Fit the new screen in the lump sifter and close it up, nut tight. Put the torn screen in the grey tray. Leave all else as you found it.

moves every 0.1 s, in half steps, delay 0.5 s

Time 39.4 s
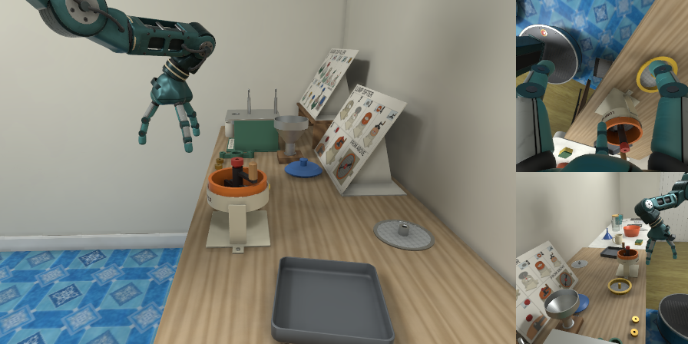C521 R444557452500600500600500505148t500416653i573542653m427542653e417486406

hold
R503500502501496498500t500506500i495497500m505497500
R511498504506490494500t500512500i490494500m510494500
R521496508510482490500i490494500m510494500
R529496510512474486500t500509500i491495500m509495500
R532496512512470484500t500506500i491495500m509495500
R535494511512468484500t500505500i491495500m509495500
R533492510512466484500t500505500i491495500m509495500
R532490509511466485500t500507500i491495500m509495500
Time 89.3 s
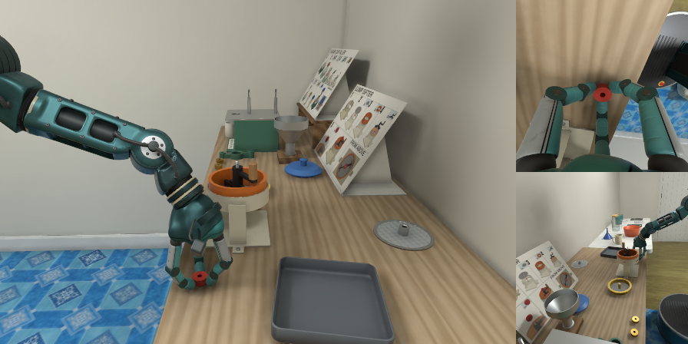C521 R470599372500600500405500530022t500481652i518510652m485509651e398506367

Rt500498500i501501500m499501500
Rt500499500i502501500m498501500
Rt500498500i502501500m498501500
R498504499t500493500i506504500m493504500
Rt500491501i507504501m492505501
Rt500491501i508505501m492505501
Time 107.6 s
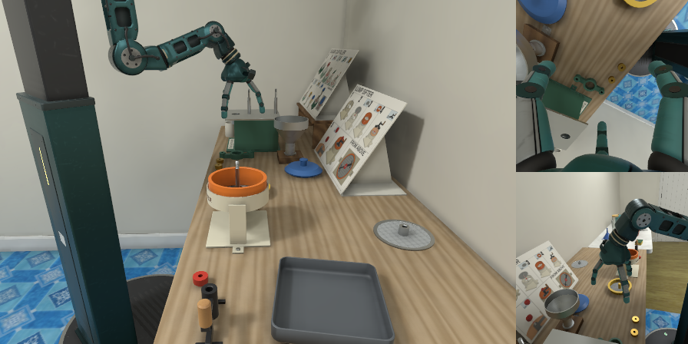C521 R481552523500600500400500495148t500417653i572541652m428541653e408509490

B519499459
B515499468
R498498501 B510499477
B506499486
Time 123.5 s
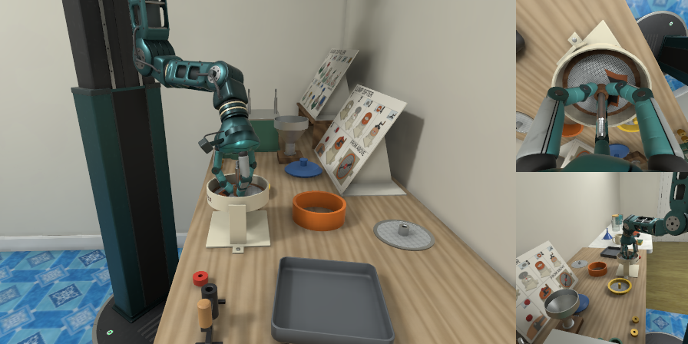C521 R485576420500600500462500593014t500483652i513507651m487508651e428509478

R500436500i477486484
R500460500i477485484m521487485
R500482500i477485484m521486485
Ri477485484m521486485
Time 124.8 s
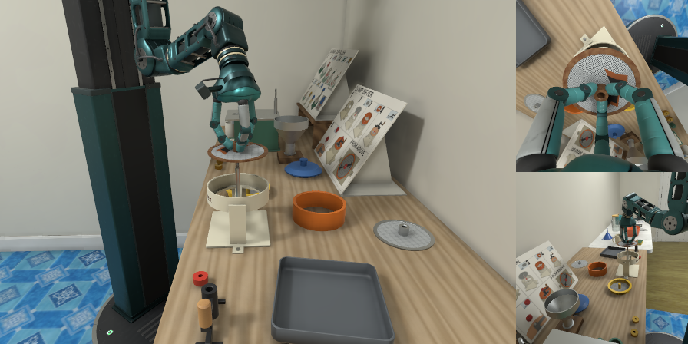C521 R486550418500600500462500593014t500483652i513507651m487507651e430509477

R553474417i478484484m521486485
R553474420i478484484m521486485
R553474420499498498500i478484484m520486485
R553474417i478484484m520486485
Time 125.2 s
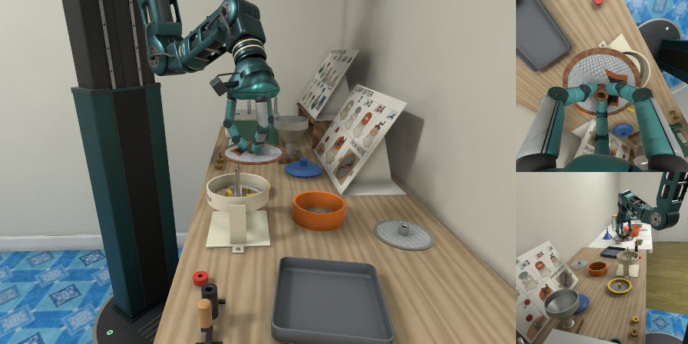C521 R495546404500600500462500593014t500483652i513507651m487507651e441507466

R555476416i478484484m520485486
R553476417t500521488i478484484m520486486
R555474418499498498500i479484484m520485486
R548478426i479484484m520485486
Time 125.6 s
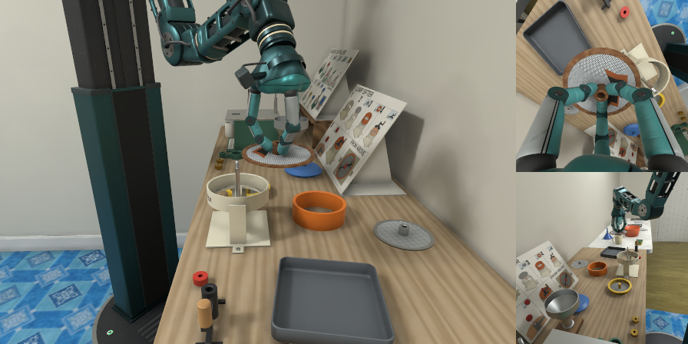C521 R507541386500600501461499592014t500483652i513507651m487507651e455501450

R538482443i479484484m520485486
R523488465i479484484m520485486
R511494485i479484484m520485486
Ri479483484m520485486
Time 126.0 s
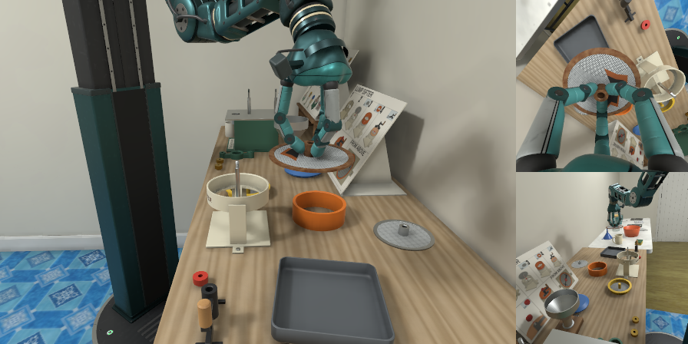C521 R518536368500600501461499592014t500483651i513507651m487507651e467488435

Ri479483484m520485486
Ri479483484m520485486
R500504500i479483484m520485486
R500510500i479483484m520485486e500510500
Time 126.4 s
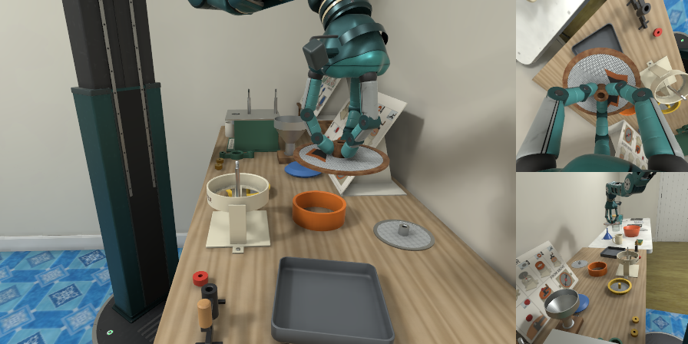C521 R525532358500600501460499592014t500483651i513507651m487507651e475473424

R498520501i479483484m520485486e500522500
R498530501i479483484m520485486e500532500
R500540500i479483484m519485486e502536499
R500550500i479483484m519485486e502538499
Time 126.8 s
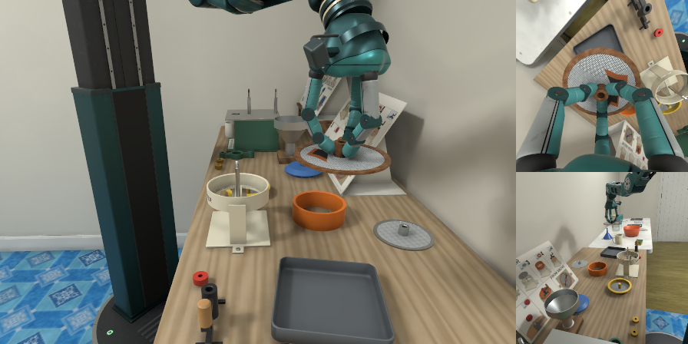C521 R525532358500600500460500592014t500483651i513507651m487507651e475473424

R500546500i479483484m519485486e502538499
R500540500i479483484m519485486e502538499
R500538500i479483484m519485486e502538499
R500536500i479483485m519485487e502538499
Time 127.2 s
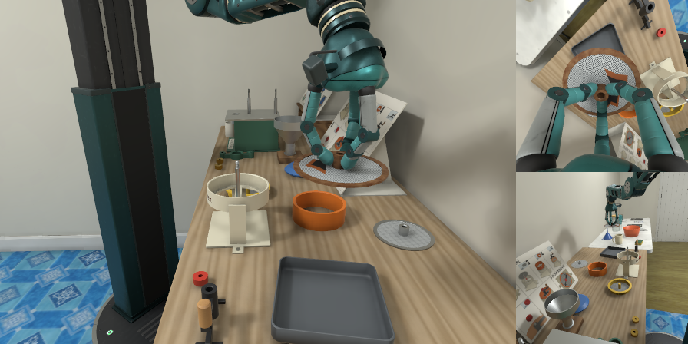C521 R525538358500600500460500592014t500483651i513507651m487507651e475477424

R500536500i480483485m519485487e502538499
R500536500i480483485m519484487e500538500
R500536500i480483484m519484486e500538500
R500536500i480483484m519484486e502538499
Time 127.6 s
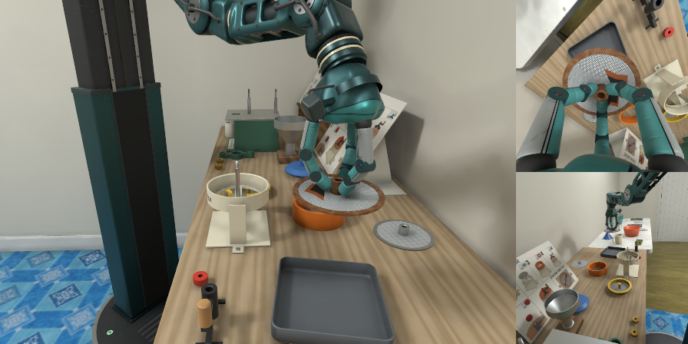C521 R525547358500600500460500592014t500483651i513507651m487507651e475485424

R500536500i480483484m519484486e502538499
R500536500t500521488i480483485m519484487e502538499
R500540500i480483485m519484487e500540500
R500542500i480483485m519484487e500542500
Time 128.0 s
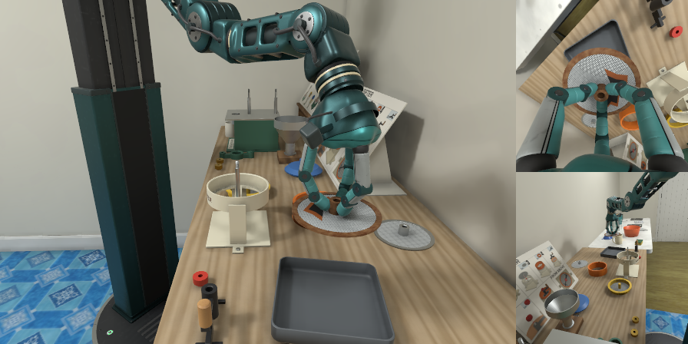C521 R525555358500600500460500592014t500483651i513507651m487508651e475493424

R500542500i480483485m519484486e500542500
R500540500i480483485m519484486e500542500
R500538500i480483485m519484486e500542500
R501538502i480482485m519484486e500542500
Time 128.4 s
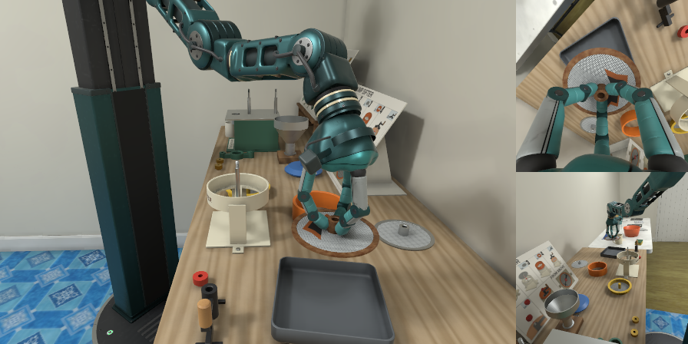C521 R525563358500600500460500592014t500483651i513507651m487508651e475501424

R501540502i480482485m519484486e500542500
R498544501i480482485m519484486e500542500
R498540501i480482485m519484486e500540500
R500532500i480482485m519484486e500538500
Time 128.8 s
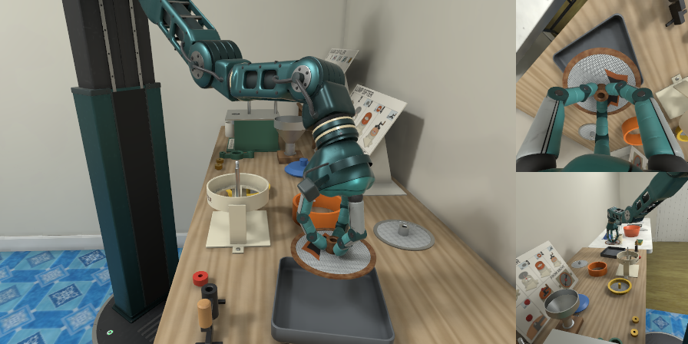C521 R525572358500600500460500592014t500483651i513507651m487508651e475510424

R500518500i480482485m518484486e502534499
R500508500i480482485m518484486e502518499
Ri480482485m518484486
Ri481482485m518484487
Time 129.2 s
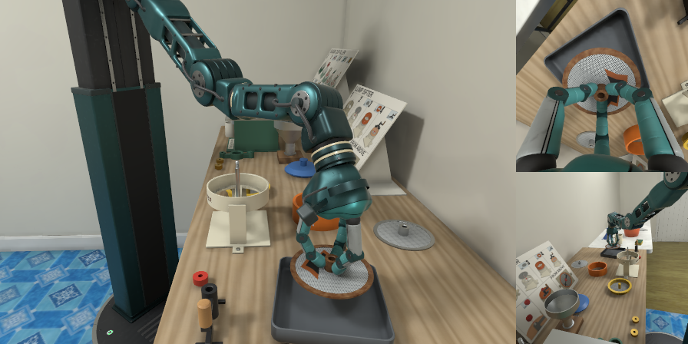C521 R525581358500600500460500592014t500483651i513507651m487508651e475519424

Ri481482485m518484487
Ri481482485m518484487
R500502500i481482485m518484487
R500518500t500522487i481482485m518484487
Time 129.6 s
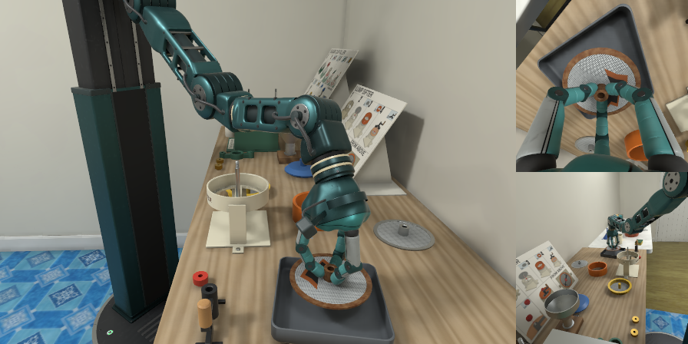C521 R525585358500600500460500592014t500483651i513507651m487508651e475525424

R498538501i481482485m518484487
R498550501500498503500t500521488i481482485m518484487
R500552500i481482485m518484487
R502538499500500500500i481482485m518484487
R500522500i481482485m518484487
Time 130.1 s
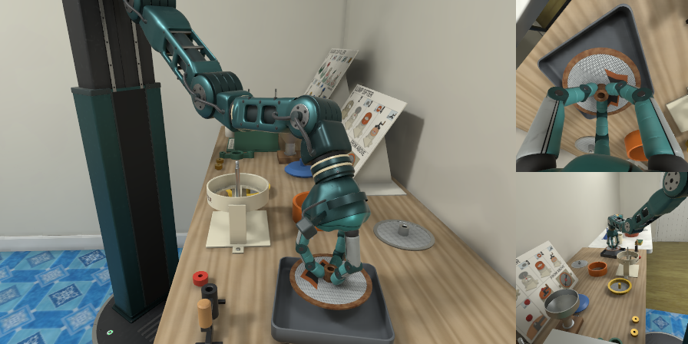C521 R525585358500600500460500592014t500483651i513507651m487508651e475525424

R499508498i481482485m518484487
Ri481482485m518484487
Ri481482485m518484487
Ri481482485m517484487
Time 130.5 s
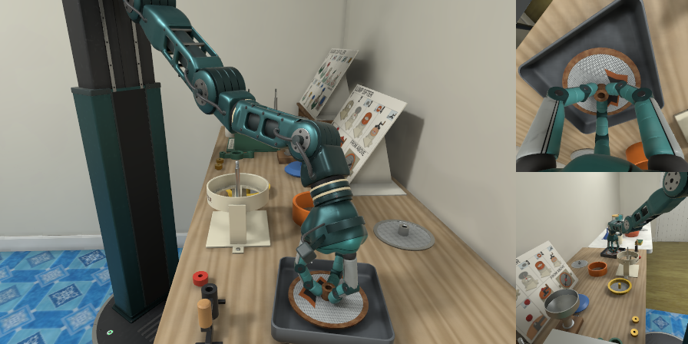C521 R525595358499600500459499591014t500483651i513507651m487508651e476523423

R501502502t500517491i483487489m515488490
Rt500507497i494494497m506495497
Rt500499500i501500500m499500500
Rt500499500
R500502500t500498500i501501500m499501500
Rt500498500i501501500m498501500
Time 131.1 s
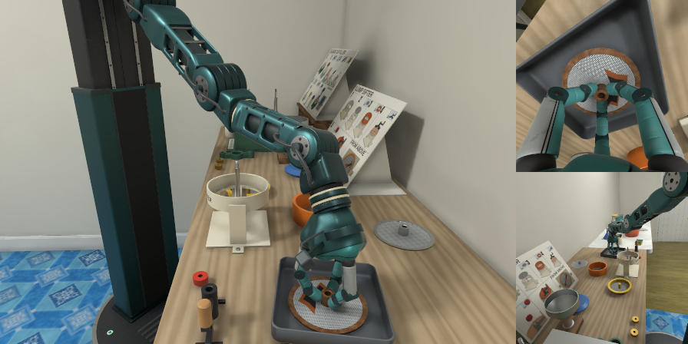C521 R525597358500600500459500591014t500484651i513507651m487508651e477521422

Rt500495500i505503500m495503500
Rt500491500i510506500m492505500
hold
Ri505503501m495503501
R500498500t500499501
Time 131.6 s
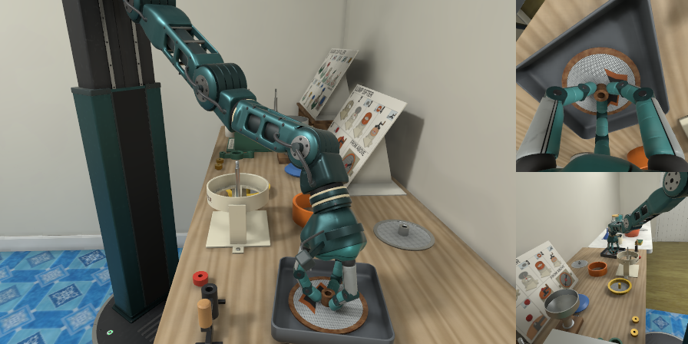C521 R525597358499600500459500591019t500481652i515509652m485508652e477521422

R500478500
R501456502t500506498i492495496m508495497
R517434517500498500500t500501500i500500499m499500500
R536422538500494500500i501501500
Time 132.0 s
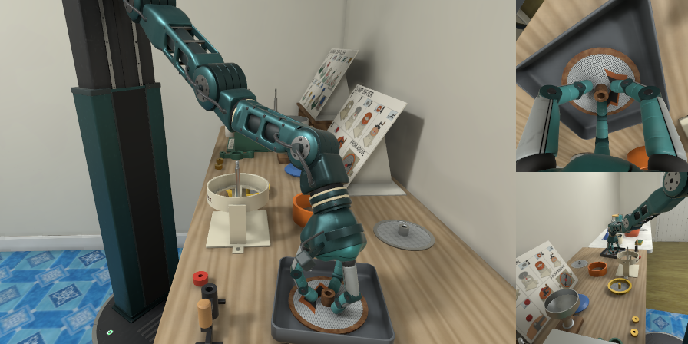C521 R525597358499600500460500591035t500473652i522513652m479512652e477521422

R554426556500490500500
R566438567501488502500m498501501
R571446571501486502500
R573444572500484500500
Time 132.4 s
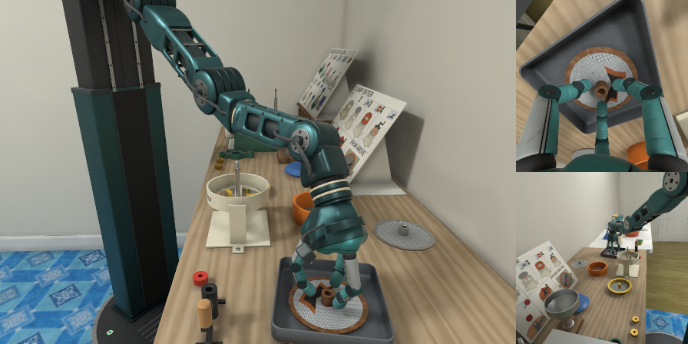C521 R525593358500600500460500591036t500473652i523513652m478513652e476523423

R570446572500486500500
R571446573500486500500
R573446572503486500500
R573446572503486500500
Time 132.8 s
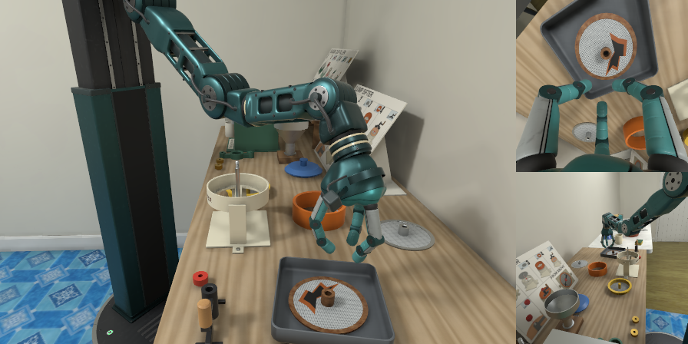C521 R535578368500600500454500589037t500473652i523513652m476514652e480526429

R571446571500486500500
R570446572500486500500
R570444572500486500500
R569446570500486500500
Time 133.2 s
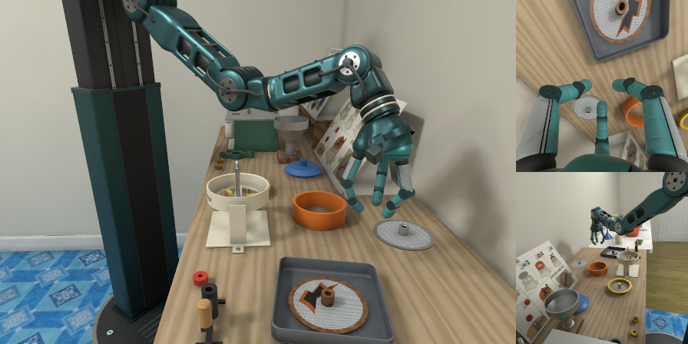C521 R551566384500600499445500583038t500473652i523514652m476514653e488522436

R558456558502488499500
R543466542502492499500
R523480522
R508492509500498500500
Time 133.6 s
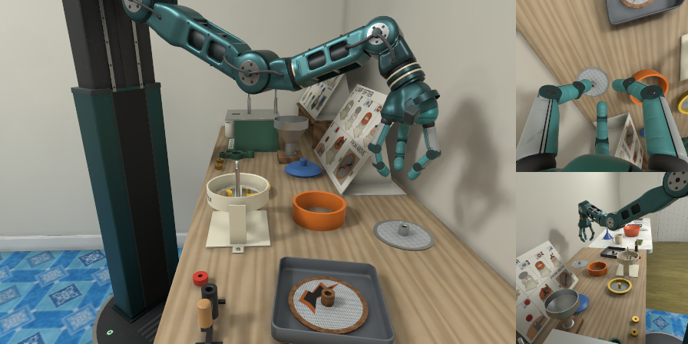C521 R566555399499600500436500577038t500473652i523514652m476514653e498513442

hold
R500500500
hold
R499506498e499510498
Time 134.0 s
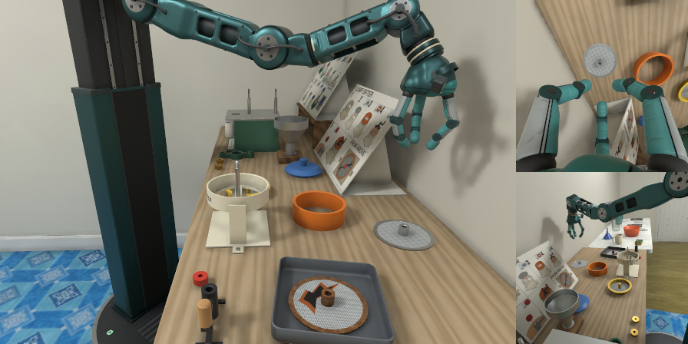C521 R578545412499600500430499571038t500473652i523514652m476514653e506501447

R499518498e499522498
R500532500e500532500
R502542499e500542500
R500552500e498550501
R500558500e498554501
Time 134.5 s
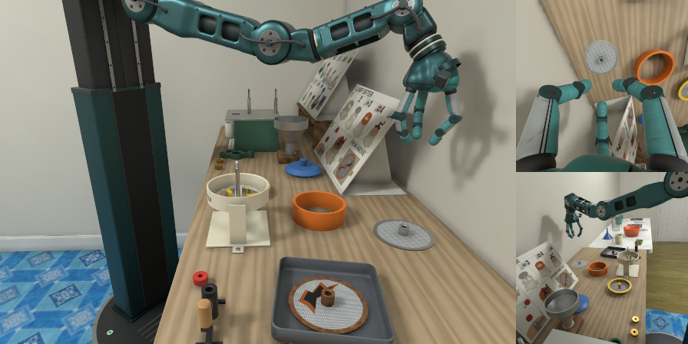C521 R579544413499600500429499571038t500473652i523514652m476514653e506500448

R500556500e498552501
R500548500e500548500
R500546500e500548500
R500544500e500546500
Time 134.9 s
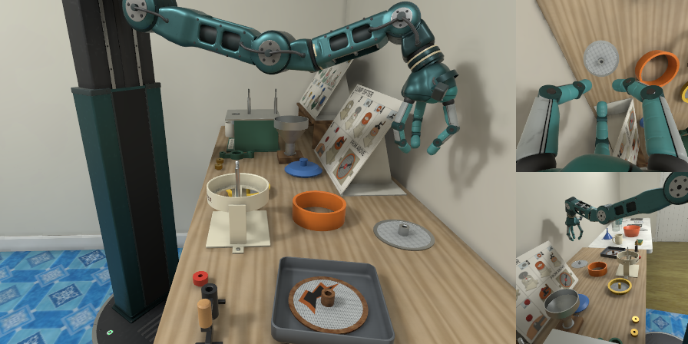C521 R579551413499600500429500571038t500473652i523514652m476514653e506506448

R500544500e500546500
R500546500e500548500
R500546500e500548500
R500546500e500546500
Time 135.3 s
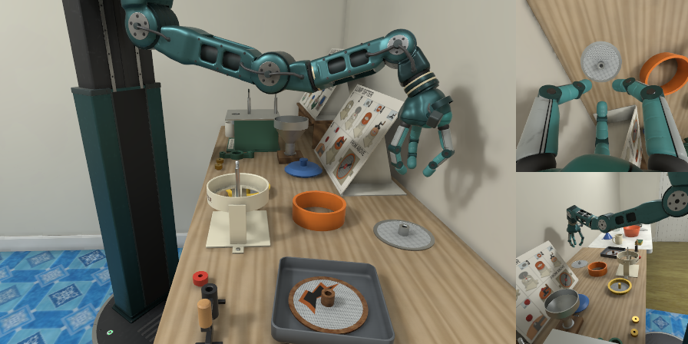C521 R579562413499600500429499571038t500473652i523514652m476514653e506517448

R500542500e500546500
R500534500e500542500
R500520500e500528500
R500508500
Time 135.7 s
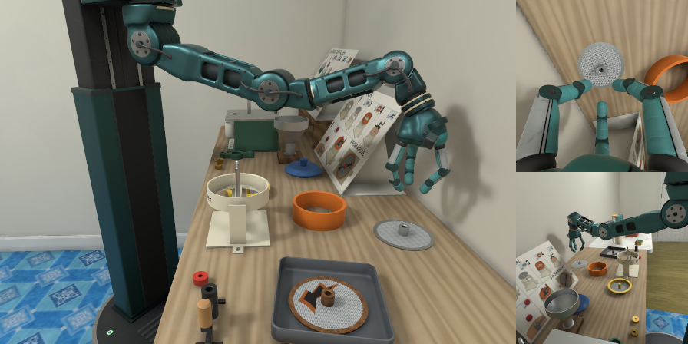C521 R579572413499600500429499571038t500473652i523514652m476514653e506527448

hold
hold
hold
R500506500
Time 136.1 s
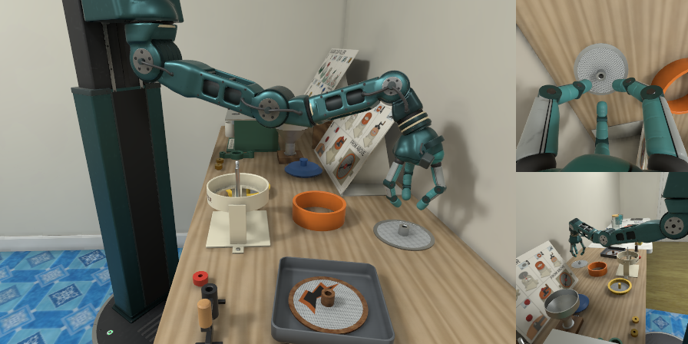C521 R579580413499600500429500571038t500473652i523514652m476514653e506537448

R502524499
R503546500
R503560500
R500562500
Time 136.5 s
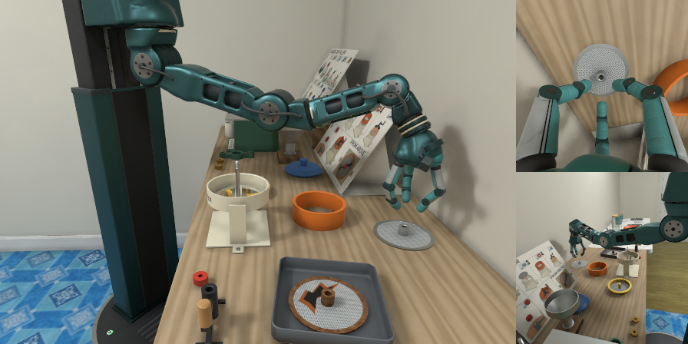C521 R579582413499600500429500571038t500473652i523514652m476514653e506538448

R500550500
R500532500
R500514500
R500506500
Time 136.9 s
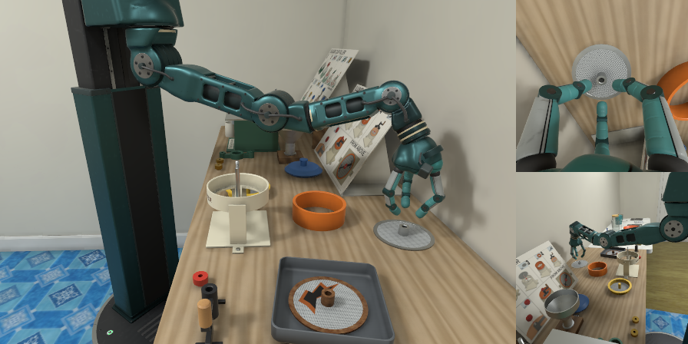C521 R579587413499600500429499571038t500473652i523514652m476514653e506539448

hold
Rt500503500i498499500m503498500
Rt500508500i493496500m508496500
Rt500512500i490494500m510494500
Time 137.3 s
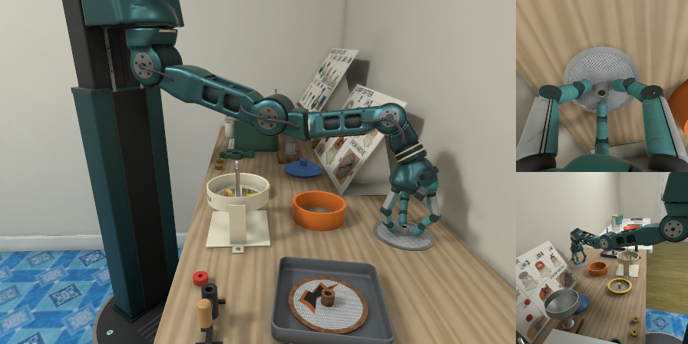C521 R579597413499600500429499571038t500473652i524514652m476514653e506541448

Rt500502499i498499499m503498499
Rt500509496i489494495m512493494
Rt500516492i480489489m520488488
R500498500t500520491i476486486m524486485
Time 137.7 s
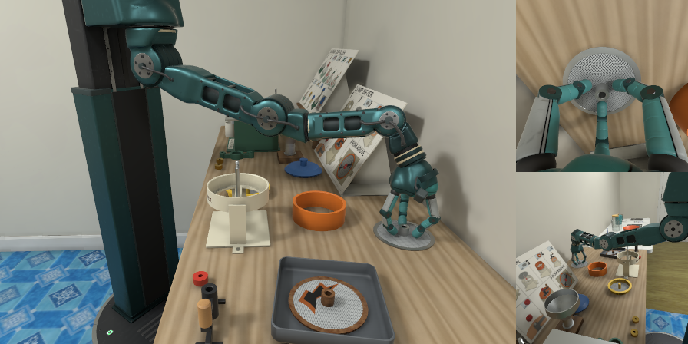C521 R579598413499600500429499571038t500473652i523514652m476514653e506541448

R500490500
R500478500t500518491m523487485
R500454500
R500434500499500498500
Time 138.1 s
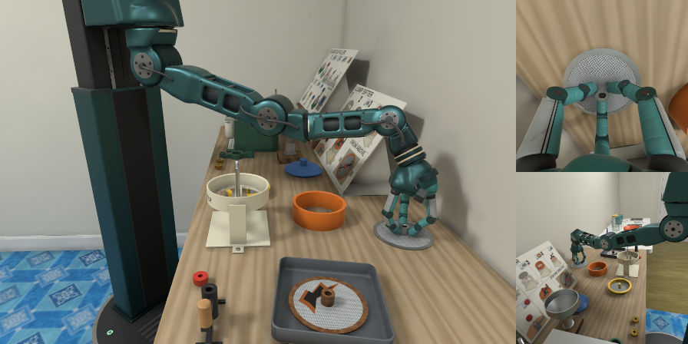C521 R579598413499600500429499571020t500482651i516509651m485509651e505541448

R500434500
R500452500
R500474500t500519490i477487485m524486484
hold
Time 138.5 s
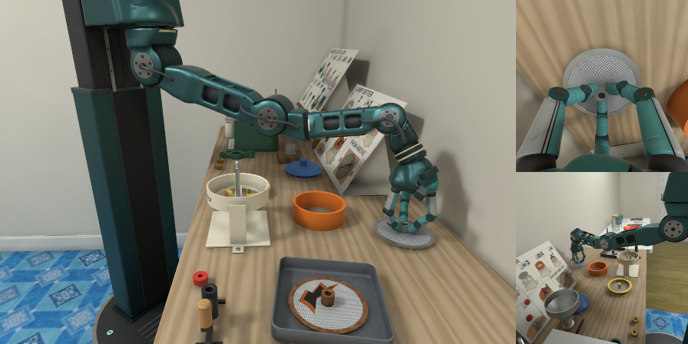C521 R579597413499600500429499571015t500484651i514508651m486508651e506541448

hold
hold
hold
R500494500
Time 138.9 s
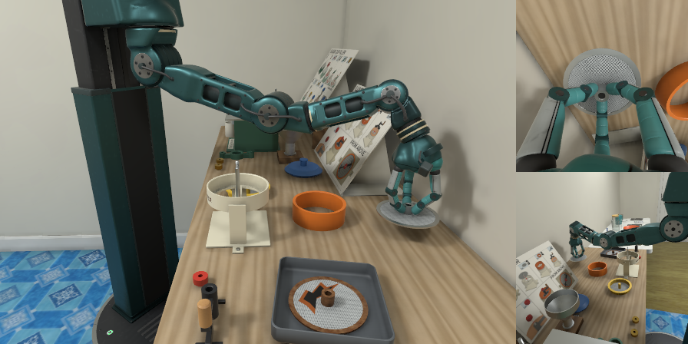C521 R580583413500600499429501571015t500484651i514508651m486508651e506539448

R500486500e499488498
R500478500e499478498
R500470500e499468498
R500462500e499464498
R500452500e502460499
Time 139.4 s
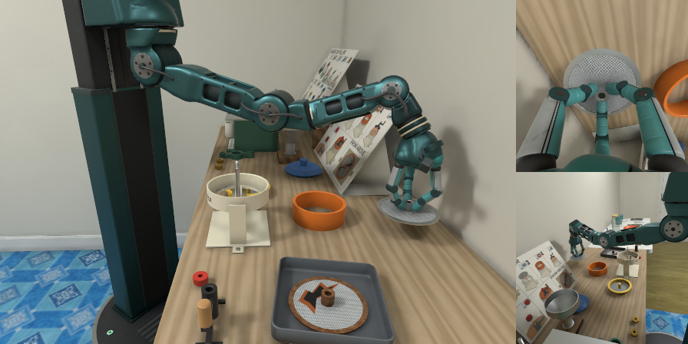C521 R579583413500600500429500571015t500485651i514508651m486508651e506538448

R500456500e500462500
R500462500e499464498
R500466500e499466498
R500468500e499468498
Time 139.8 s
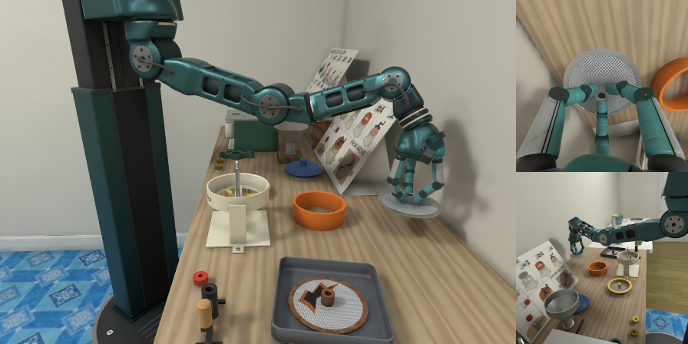C521 R579578413500600500429500571015t500485651i514508651m486508651e506534448

R498466501e499468498
R498466501e497466500
R500462500e499462498
R500464500e499462498
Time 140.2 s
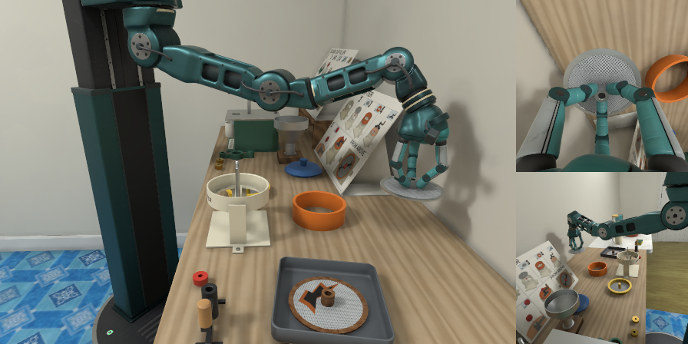C521 R580568413500600500429500571015t500485651i514508651m486508651e507526448

R500460500e499460498
R500460500e499460498
R500458500e499460498
R500462500e499462498
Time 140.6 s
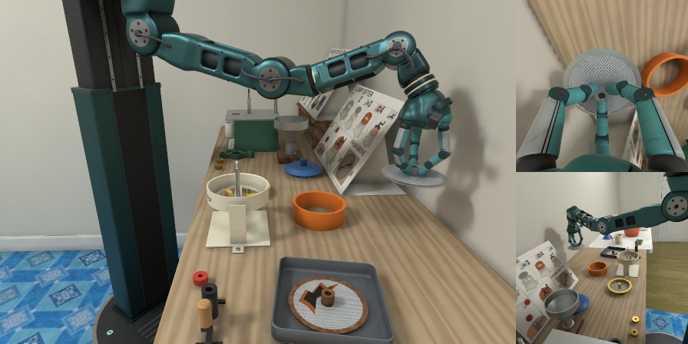C521 R579561413500600500429500571015t500485651i514508651m486508651e507519448

R500464500e499464498
R500464500e499464498
R500462500t500519489i476488485m524486485e499464498
R500464500i476488485e499466498
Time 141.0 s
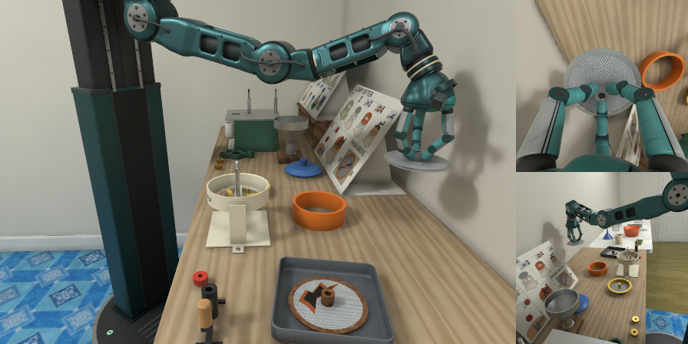C521 R580552413500600500429500571015t500485651i514508651m486508651e507510448

R500468500i476488485e499468498
R500468500i476488485m524486484e499468498
R500468500i476488485e499468498
R499468498i476488485e499468498
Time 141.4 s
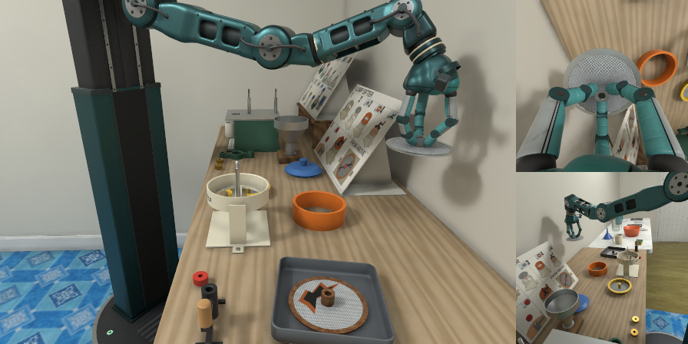C521 R580545413500600500429500571015t500485651i514508651m486508651e507502448

R499468498i476488485e497468500
R500464500i476488485e499466498
R498466501i476488485e500468500
R498466501i476488485e498466501
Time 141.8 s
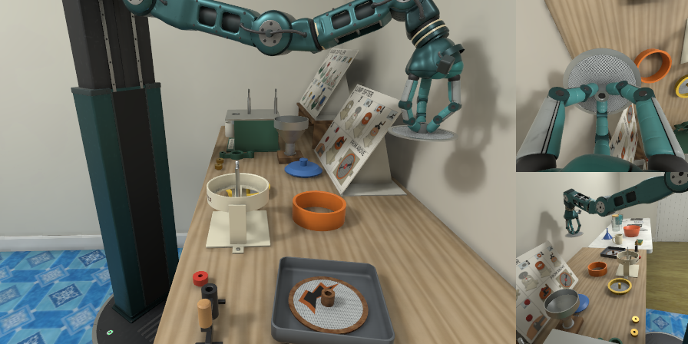C521 R580538413500600500429500571015t500485651i514508651m486508651e507495448

R500462500i476488485e500460500
R500460500i476488485e500460500
R500460500i476488485e500460500
R500460500i476489485e500460500
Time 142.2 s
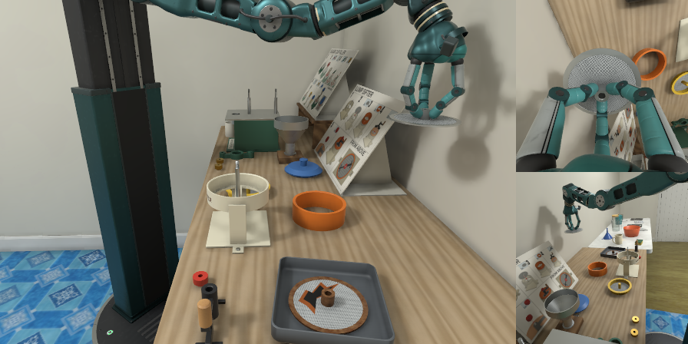C521 R579530413500600500429500571015t500485651i514508651m486508651e507488448

R500462500i476489485e500462500
R500470500i476489485e497466500
R500480500i476489485e497474500
Ri476489485e497486500
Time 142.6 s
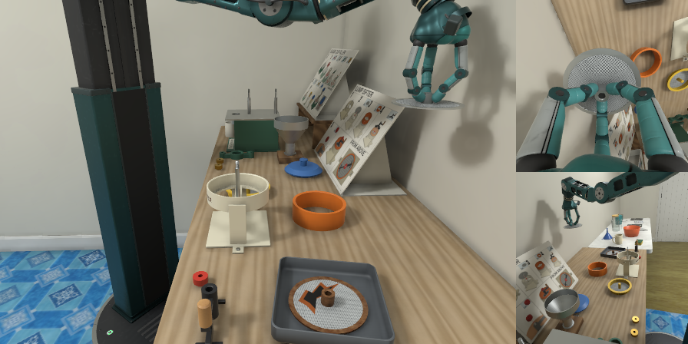C521 R579523413500600500429500571015t500485651i514508651m486508651e507480448

Ri476489485
Ri476489485
Ri476489485
Ri476489485
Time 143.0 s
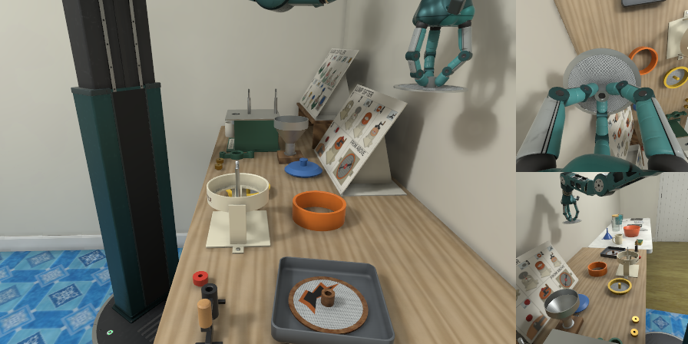C521 R579515413500600500429500571015t500485651i514508651m486508651e506472448

Ri476489485
R487502500i476489485
R468510503500504500500i476489485
R440522506500508500500i476489485
R414530506500510500500t499520489i475489485m525486483
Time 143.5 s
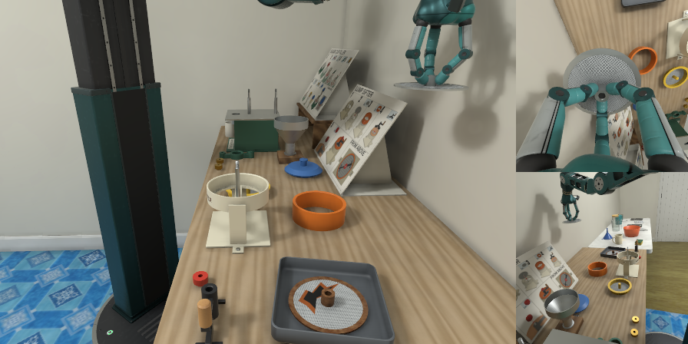C521 R579515413500600500429500571015t500485651i514508651m486508651e506471448

R401536506501512502500i475489485
R399538506501512502500i475489485
R397538507501512502500i475489484
R397538507501514502500i475489484
